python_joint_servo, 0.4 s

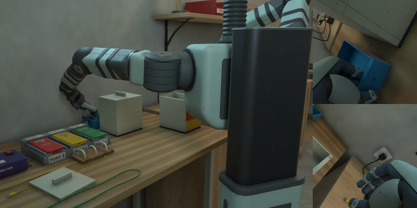R joints 157 31 28 122 22 1 -32, 509 -147 228, 15 5 -99, 91 39 15, 19, tips 13 23 104, 18 55 105, 3 55 105, -10 55 102. L joints 100 40 29 49 -3 -53 -106, 614 367 19, 14 7 -99, -33 94 2, 3, tips 13 -31 104, 17 -47 105, 3 -45 105, -11 -42 103. Torso joints 678. Base. Camera -662 478 399, 92 -31 -23, -32 -95 0
right.servo_j([2.735, 0.549, 0.485, 2.124, 0.388, 0.026, -0.557])
right.gripper.move(0.019)
right.move_thumb(0.013, 0.023, 0.104)
right.move_index(0.018, 0.055, 0.105)
right.move_middle(0.003, 0.055, 0.105)
right.move_ring(-0.010, 0.055, 0.102)
left.servo_j([1.754, 0.692, 0.508, 0.849, -0.045, -0.925, -1.842])
left.gripper.move(0.003)
left.move_thumb(0.013, -0.031, 0.104)
left.move_index(0.017, -0.047, 0.105)
left.move_middle(0.003, -0.045, 0.105)
left.move_ring(-0.011, -0.042, 0.103)
torso.move(0.678)
base.move(0.000, 0.000, 0.000)

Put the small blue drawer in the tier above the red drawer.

right.servo_j([2.735, 0.550, 0.484, 2.124, 0.388, 0.026, -0.558])
right.move_index(0.018, 0.056, 0.105)
right.move_middle(0.003, 0.054, 0.105)
right.move_ring(-0.011, 0.055, 0.102)
left.servo_j([1.649, 0.748, 0.657, 0.725, -0.168, -1.090, -1.869])
left.gripper.move(0.000)
left.move_thumb(0.013, -0.041, 0.101)
left.move_index(0.017, -0.042, 0.103)
left.move_middle(0.003, -0.042, 0.103)
left.move_ring(-0.011, -0.039, 0.102)
